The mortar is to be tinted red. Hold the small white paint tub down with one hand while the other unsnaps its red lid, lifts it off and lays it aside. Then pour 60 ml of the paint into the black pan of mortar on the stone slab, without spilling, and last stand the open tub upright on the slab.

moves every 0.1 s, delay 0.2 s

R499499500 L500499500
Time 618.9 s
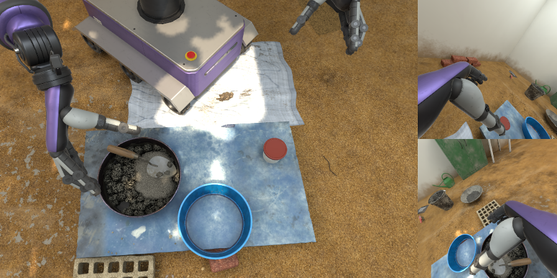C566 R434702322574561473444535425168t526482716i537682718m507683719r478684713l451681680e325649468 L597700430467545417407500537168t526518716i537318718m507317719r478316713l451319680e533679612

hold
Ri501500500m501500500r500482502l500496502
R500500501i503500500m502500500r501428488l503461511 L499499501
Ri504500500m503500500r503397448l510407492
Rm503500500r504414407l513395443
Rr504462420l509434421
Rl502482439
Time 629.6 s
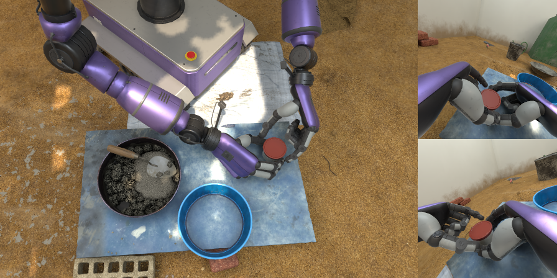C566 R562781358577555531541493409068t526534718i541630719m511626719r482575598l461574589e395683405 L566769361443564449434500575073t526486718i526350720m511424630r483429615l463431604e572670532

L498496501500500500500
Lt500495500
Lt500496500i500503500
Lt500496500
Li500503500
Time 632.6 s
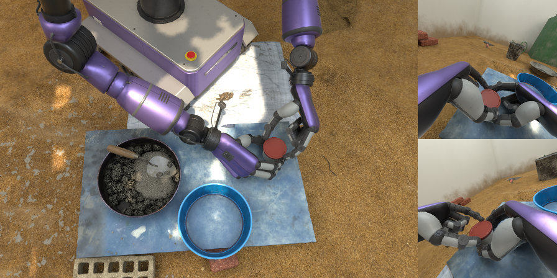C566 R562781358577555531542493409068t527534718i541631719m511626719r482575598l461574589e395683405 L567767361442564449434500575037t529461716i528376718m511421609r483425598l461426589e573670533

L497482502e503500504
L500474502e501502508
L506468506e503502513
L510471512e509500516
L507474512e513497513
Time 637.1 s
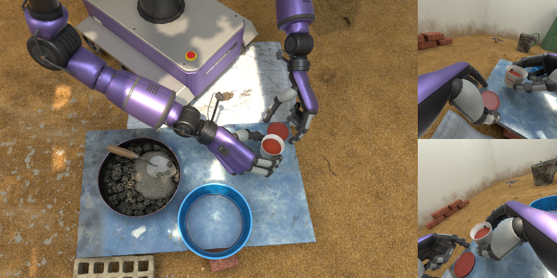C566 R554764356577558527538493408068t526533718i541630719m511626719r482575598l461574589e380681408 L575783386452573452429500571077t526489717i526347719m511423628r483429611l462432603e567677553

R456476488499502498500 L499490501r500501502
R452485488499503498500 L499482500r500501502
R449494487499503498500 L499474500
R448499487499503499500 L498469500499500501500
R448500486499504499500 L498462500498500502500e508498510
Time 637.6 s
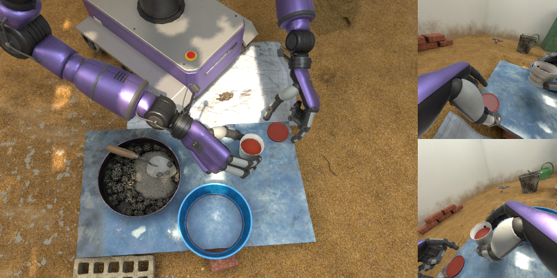C566 R530753349578560520532490406068t526533718i541630719m511626719r482575598l461574589e358675415 L575776386452573452429500571077t526489718i527347719m511424630r483430616l463432604e565679557

R448500486499504499500 L497457500497501503500e513496511
R448500486498504500500 L497457500496501504500e514495509
R447500485498505501500 L496461499496501504500e516494506
R447500486499505501500 L496471500497502503500e516494503
R448500486499505500500 L497479500498502502500e515494500
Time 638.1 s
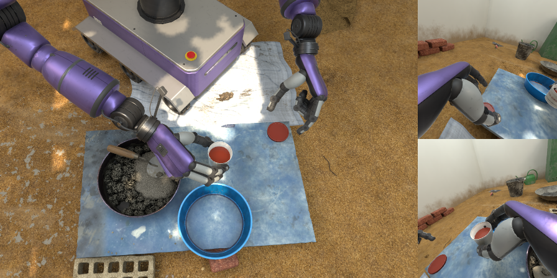C566 R502753341578561512525488404068t526533718i541630719m511626719r482575598l461574589e341667423 L576756386450569448428500569077t526489718i527347719m511424630r483430616l463432604e564680565

R448500486498505500500 L497488499
R447500486498504500500
R447500485498504501500 L498499500499501501500
R447501485499505501500
R447500486499505501500
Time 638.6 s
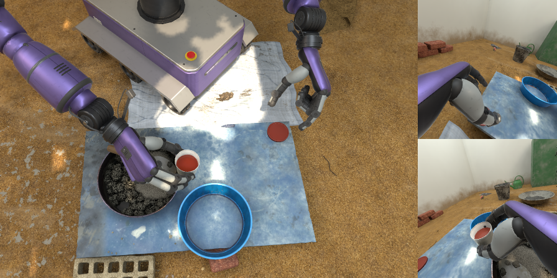C566 R474753333578563504517485403068t526533718i541630719m511626719r482575598l461574589e328658431 L575750385448568448429500570077t526489718i527347719m511424630r483430616l463432604e566679566

R447500486498505501500
R447500485498505501500t503532493e491492514
R447501485498505501500e492492513 L500499501
R446501486498505501500e492491509
R447501485498506500500e492491507
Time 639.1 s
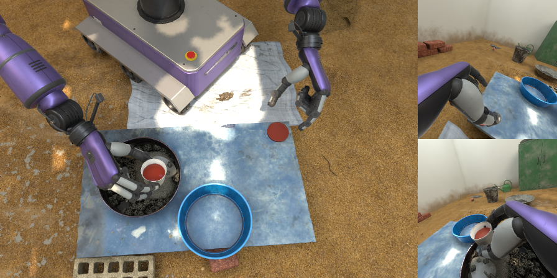C566 R446753325576565496510483402068t526533718i541630719m511626719r482575598l461574589e320651439 L575750386448567448429500571077t526489718i527347719m511424630r483430616l463432604e567679566

R448503486498506501500e494494506
R451505487499505501500e496496505
R457506489499504501500e499498503
R464507490499504501500e501500501
R473506493499503501500e502502500
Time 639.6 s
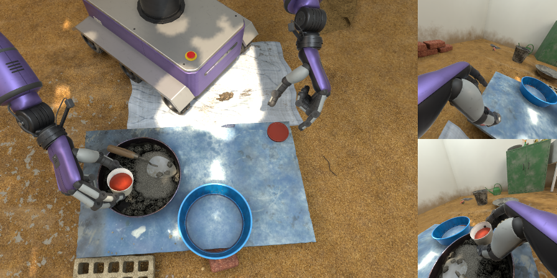C566 R419755317574566488502480402068t526534718i541630719m511626719r482575598l461574589e316646443 L575750386448567447429500571077t526489718i527347719m511424630r483430616l463432604e567679566

R481504495499503501500e502503499
R491503498
R497501500
hold
hold
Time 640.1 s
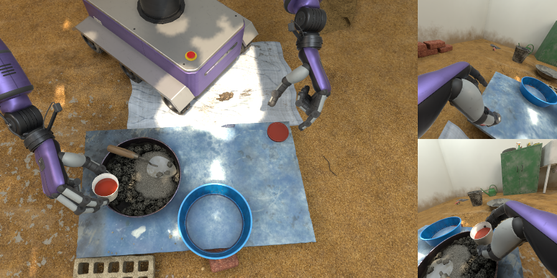C566 R411757315573566485499478402068t526533718i541630719m511626719r482575598l461574589e316646444 L575750386448567448429500571077t526489718i527347719m511424630r483430616l463432604e567679566

R499496500498501503500
R499493500495502506500
R499491501491501510500
R500492501489500513500
R501494501487500513500t502534493i499484497m499482495
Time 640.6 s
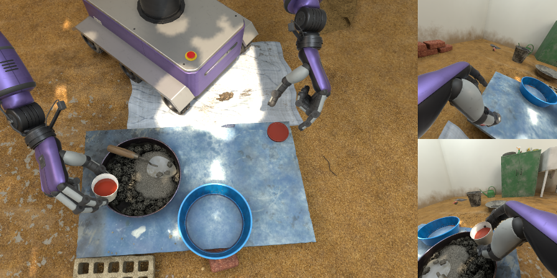C566 R410756315566572479500472404068t526533718i541630719m511626719r482575598l461574589e318647451 L575750386448567448429500571077t526489718i527347719m511424630r483430616l463432604e567678566

R502495502487501512500
R501497502489501510500
R502497502491500508500
R502497501492500507500
R502498502492500508500
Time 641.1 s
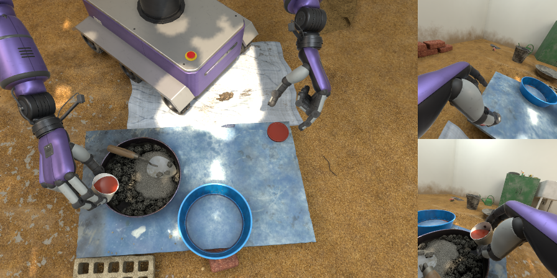C566 R410754314548580464509455411068t526533718i542630719m511625719r482575598l461574589e330654467 L575750386448567448429500571077t526489718i527347719m511424630r483430616l463432604e567678566

R502498502492500508500
R503499503493500507500
R502499503494501506500
R502499502494501505500
R503499501495500505500
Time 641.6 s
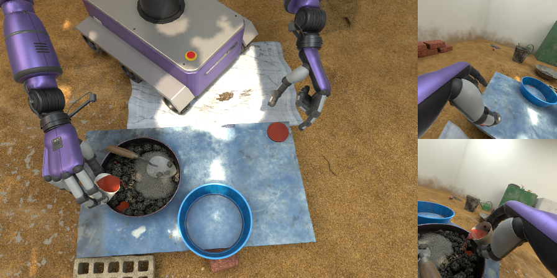C566 R410754314536581453517445418068t526533718i542630719m511625719r482575598l461574589e343660477 L575750386448567448429500571077t526489718i527347719m511424630r483430616l463432604e567679566

R501499501496500504500
R501499501
hold
hold
hold
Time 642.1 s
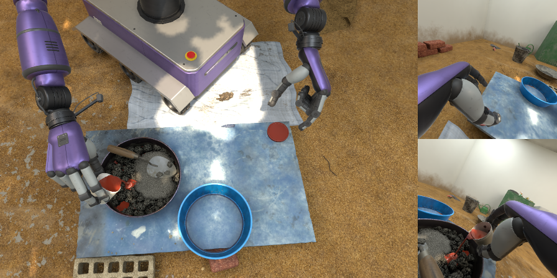C566 R410754314531580448520442421068t526533718i542630719m511625719r482575598l461574589e350662481 L575750386448567448429500571077t526489718i527347719m511424630r483430616l463432604e567679566

hold
hold
R500498501499500501500
R500498501498500502500
hold
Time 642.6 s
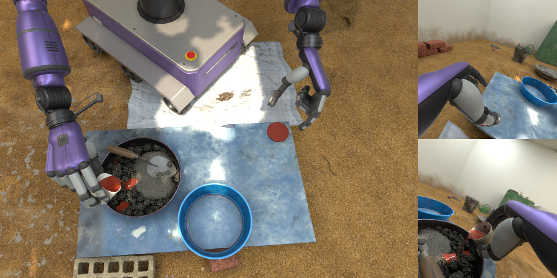C566 R410754314531580448520441422068t526533718i542630719m511625719r482575598l461574589e350662481 L575750386448567448429500571077t526489718i527347719m511424630r483430616l463432604e567678566

hold
hold
R500499501
hold
hold
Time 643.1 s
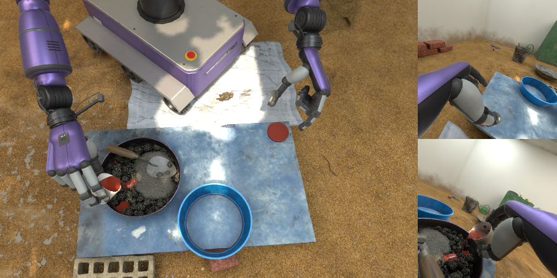C566 R410753315530580447521441422068t526533718i542630719m511625719r482575598l461574589e352663482 L575750386448567448429500571077t526489718i527347719m511424630r483430616l463432604e567678566

hold
hold
hold
hold
hold
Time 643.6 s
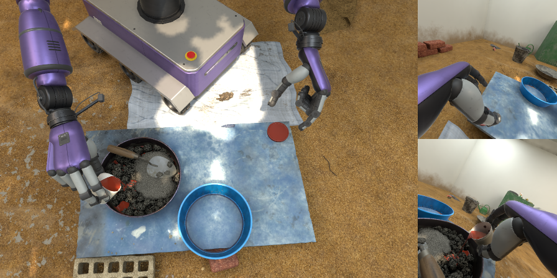C566 R410753315530580447521441422068t526533718i542630719m511625719r482575598l461574589e352663482 L575750386448567448429500571077t526489718i527347719m511424630r483430616l463432604e567678566

R499499500
R498499499502499497500
R498499498505499494500
R497499498508500491500
R497499498510500489500
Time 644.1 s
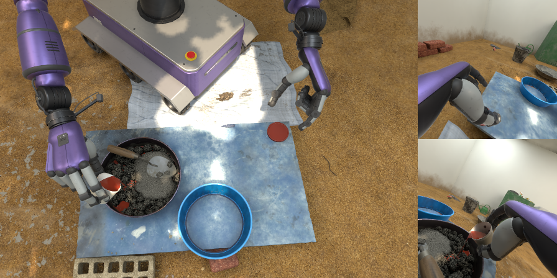C566 R410754314533580450519442420068t526533718i542630719m511625719r482575598l461574589e347661479 L575750386448567448429500571077t526489718i527347719m511424630r483430616l463432604e567678566

R495499498511500488500
R496500498511499488500
R496501498510499488500
R498501498510499488500
R498502499511500488500
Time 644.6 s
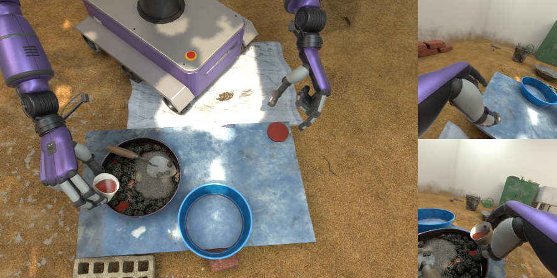C566 R410754314552578465507456411068t526533718i542630719m511625719r482575598l461574589e329654465 L575750386448567448429500571077t526489718i527347719m511424630r483430616l463432604e567678566

R499502500511500489500
R499503500510499489500
R499504500510499489500
R499505500511500489500
R499504499510500490500
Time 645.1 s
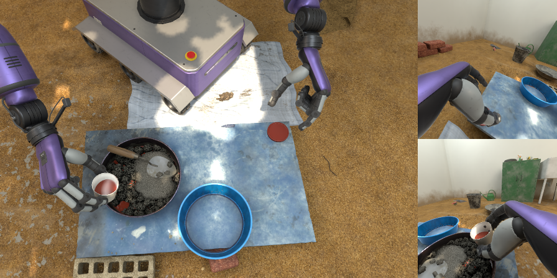C566 R411756315569569480499473404068t526533718i542630719m511625719r482575598l461574589e318647450 L575750386448567448429500571077t526489718i527347719m511424630r483430616l463432604e567679566

R497499495507500494500
R493495488504501498500
R489491481502503500500
R485492474502504499500
R481494468503504497500
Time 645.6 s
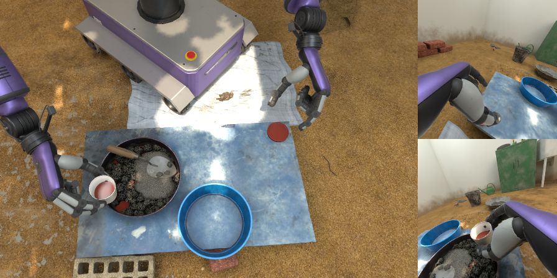C566 R408755310577562485494484401068t526533718i542630719m511625719r482575598l461574589e313643439 L575750386448567448429500571077t526489718i527347719m511424630r483430616l463432604e567679566

R478498462503505496500
R477507461503506496500
R478518463504507496500
R483530470503506497500
R488536479502505499500
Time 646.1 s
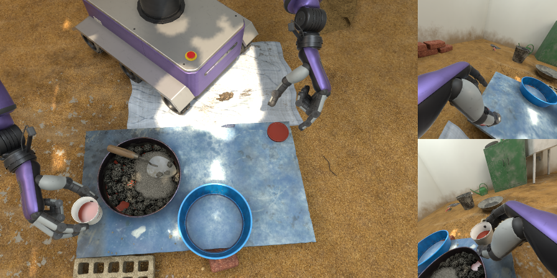C566 R398757291581556482484492402068t526533718i542630719m511625719r482575598l461574589e314644423 L575750386448567448429500571077t526489718i527347719m511424630r483430616l463432604e567679566

R492536486501504501500
R494531489501504502500
R496524493501503502500
R498518496501503502500
R499514498
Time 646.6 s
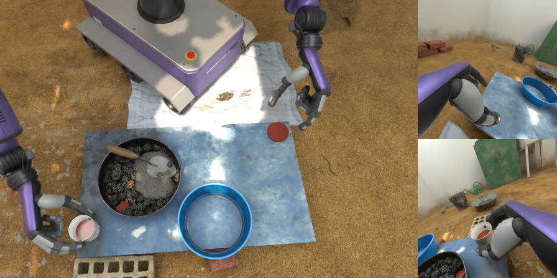C566 R393773283583553480480494402068t526533718i542630719m511625719r482575598l461574589e326654410 L575750386448567448429500570077t526489718i527347719m511424630r483430616l463432604e567679566

R500512499
R500512500
R499511500
R500506501
hold
